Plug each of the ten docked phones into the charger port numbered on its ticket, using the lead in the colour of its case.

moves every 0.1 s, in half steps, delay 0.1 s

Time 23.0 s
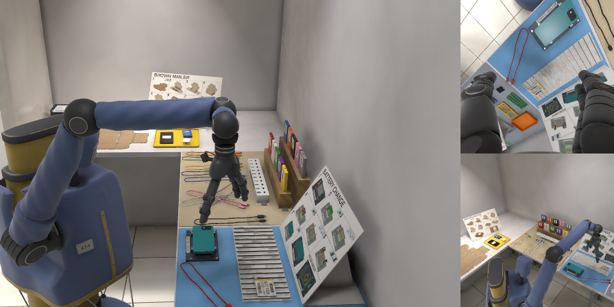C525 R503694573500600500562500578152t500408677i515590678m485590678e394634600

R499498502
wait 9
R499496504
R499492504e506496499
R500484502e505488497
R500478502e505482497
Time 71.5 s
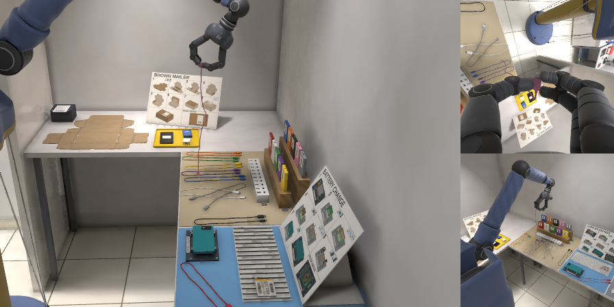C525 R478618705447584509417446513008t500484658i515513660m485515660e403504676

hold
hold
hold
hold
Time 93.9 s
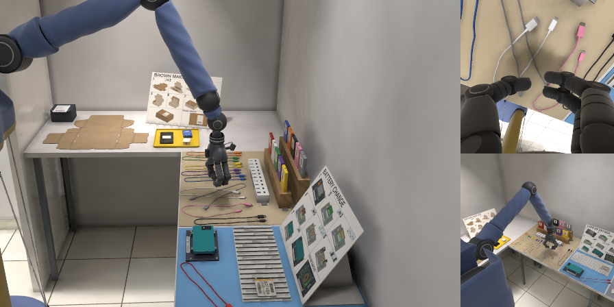C525 R492734687501600500547499412020t500478659i515521660m485521661e434550693

R416546520500492502500
R449558512
R481556505
R496532499
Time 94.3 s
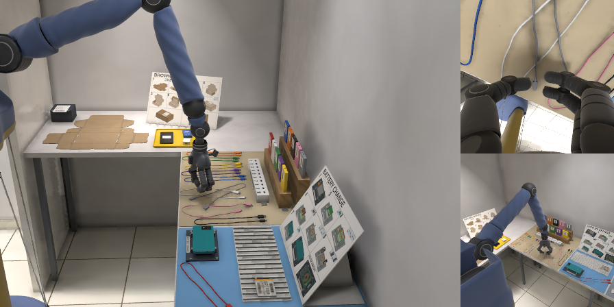C525 R478746691500600500551500414020t500478659i515521660m485521661e435553694

hold
R498494499
hold
hold
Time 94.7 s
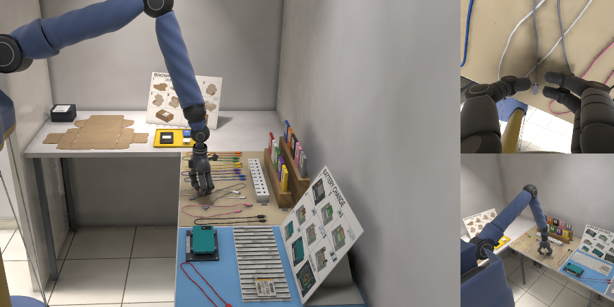C525 R478748691500600500551500414020t500478659i515521660m485521661e437557694

Rt500501500i500499500m500499500
R488502493500508500500t500502499i500498499m500498499
R469504483500522500500t500504498i500497498m500496498
R460512481500528500500t500501499i500498499m500498499
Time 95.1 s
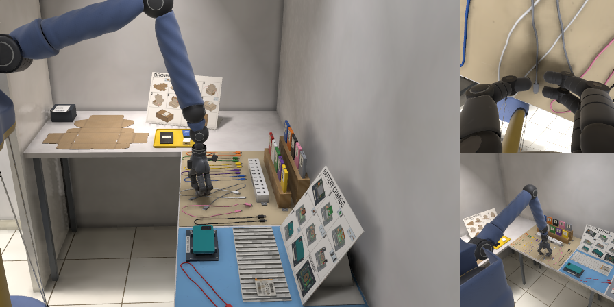C525 R476749690500600500547500412018t500479658i515520660m485520660e437557694

R467522483500526498500t500503499i500497499m500497499
R479528491500518498500t500499501i500501501m500501501
R491524496500508500500t500501500i500499500m500499500
R497518497t500499501i500501501m500501501
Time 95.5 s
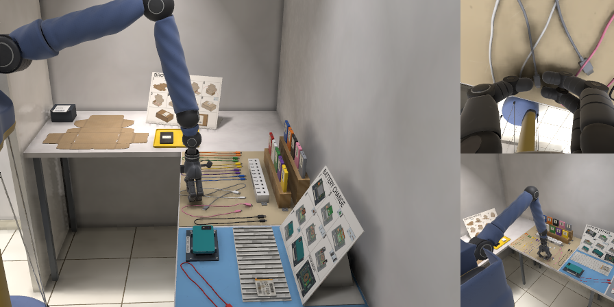C525 R471754687500600500532500405014t500481658i515518659m485518659e438560691

R498512499
R498506499
R498504499
R498502499t500498502i500501502
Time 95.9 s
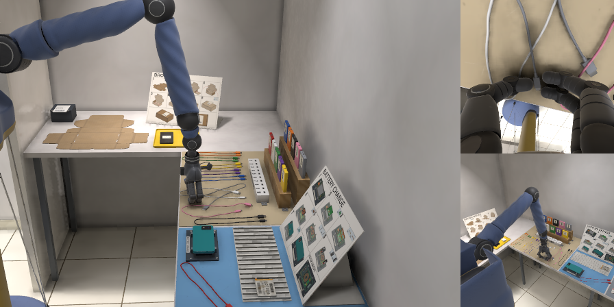C525 R471756687500600500532499405013t500482657i515517659m485517659e439562691

Rm500501502
hold
hold
Rt500504501i500496501m500496501
R498500499
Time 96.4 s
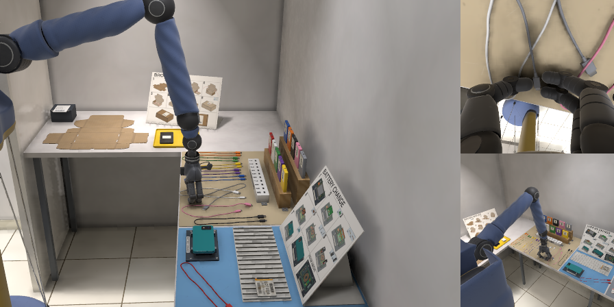C525 R471756687500600499532499405013t500481658i515517659m485517659e439562691

Ri500495500m500495500
R496500499t500499500i500495500m500500501
R496498499t500500499i500499500m500499500
Rt500502499i500499499m500498499
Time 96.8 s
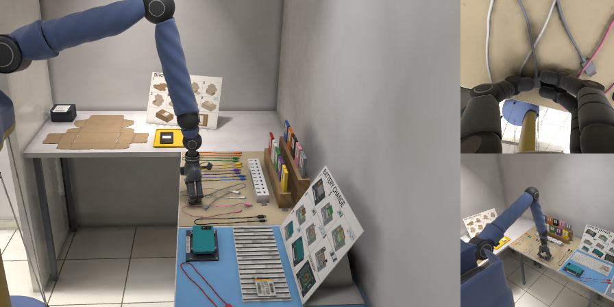C525 R471755687500600499532499405007t500484659i515513660m485514660e439562691

hold
Rt500503499i500499499
Rm500498499
Ri500498499
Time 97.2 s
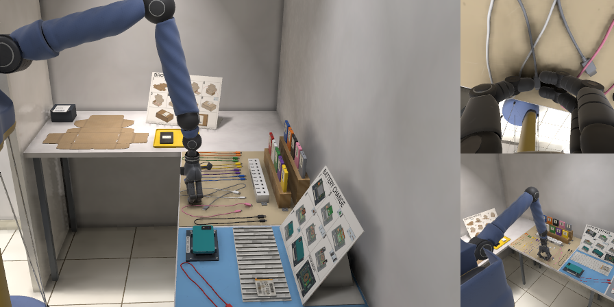C525 R471755687500600499532500405006t500484658i515513660m485514660e439561691

hold
R498494499
R498480500
R500464502
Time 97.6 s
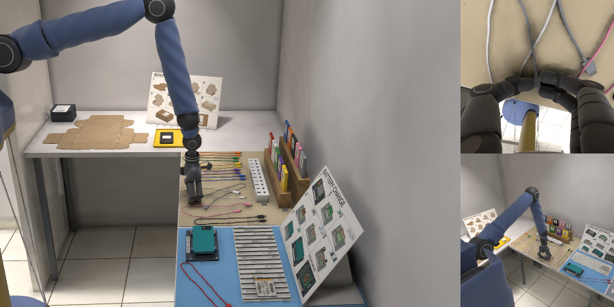C525 R470755687500600500532500405006t500484658i515513660m485513659e439561691

R503448505501500498500
R505436511501504498500
R512424524501516498500
R521418536503532495500
